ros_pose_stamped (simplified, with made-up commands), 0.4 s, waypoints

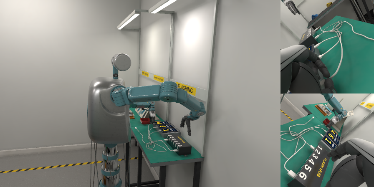R 488 -231 211, 0 12 -99, 1 99 12, 96, tips 15 -12 123, 21 106 124, 4 106 125. L 436 364 38, -10 -20 -98, -7 98 -19, 0, tips 18 -36 106, 19 -56 107, 6 -45 69. Base. Camera -133 -1401 706, 24 95 -19, 97 -24 2
right_pose: {position: {x: 0.4883, y: -0.2307, z: 0.2109}, orientation: {x: 0.004, y: 0.998, z: 0.059, w: 0.000}}
right_gripper: {position: 0.0960}
right_thumb: {thumb_x: 0.0150, thumb_y: -0.0120, thumb_z: 0.1231}
right_index: {index_x: 0.0212, index_y: 0.1056, index_z: 0.1242}
right_middle: {middle_x: 0.0040, middle_y: 0.1063, middle_z: 0.1253}
left_pose: {position: {x: 0.4355, y: 0.3638, z: 0.0377}, orientation: {x: 0.030, y: -0.993, z: 0.098, w: 0.052}}
left_gripper: {position: 0.0000}
left_thumb: {thumb_x: 0.0180, thumb_y: -0.0363, thumb_z: 0.1057}
left_index: {index_x: 0.0194, index_y: -0.0558, index_z: 0.1071}
left_middle: {middle_x: 0.0062, middle_y: -0.0447, middle_z: 0.0687}
base: {forward: 0.0000, left: 0.0000, turn_left: 0.000}

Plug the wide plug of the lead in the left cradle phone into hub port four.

right_pose: {position: {x: 0.4883, y: -0.2306, z: 0.2112}, orientation: {x: 0.004, y: 0.998, z: 0.059, w: 0.000}}
left_pose: {position: {x: 0.4351, y: 0.3641, z: 0.0379}, orientation: {x: 0.030, y: -0.993, z: 0.098, w: 0.052}}
left_gripper: {position: 0.0067}
left_thumb: {thumb_x: 0.0181, thumb_y: -0.0323, thumb_z: 0.1069}
left_index: {index_x: 0.0180, index_y: -0.0632, index_z: 0.1072}
left_middle: {middle_x: 0.0062, middle_y: -0.0433, middle_z: 0.0737}
base: {forward: 0.0001, left: -0.0005, turn_left: 0.000}
